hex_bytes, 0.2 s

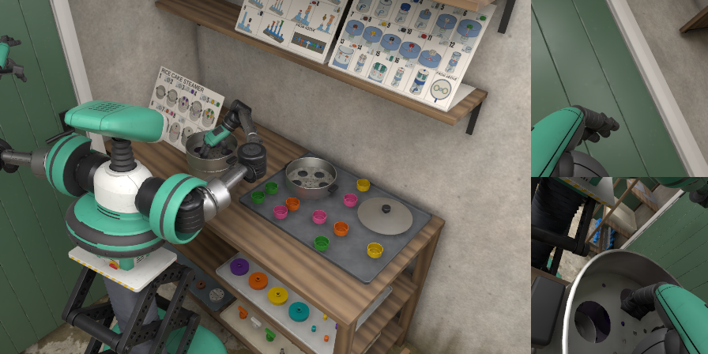R -193 1112 1491, -11 99 1, -88 -9 -47, 45, tips 15 18 123, 24 80 125, 6 75 125, -10 43 56, -22 42 51. L -770 670 1412, 9 62 78, 20 75 -63, 96, tips 15 12 123, 21 -106 124, 4 -106 125, -13 -107 122, -28 -104 102. Base. Camera 2052, 0 63 78, 100 0 0

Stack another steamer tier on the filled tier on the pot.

8027F9817800800800B21800800800800800800800800800800800800800800800800800800800800800000800800800800800800800800800800800800800800800800800800
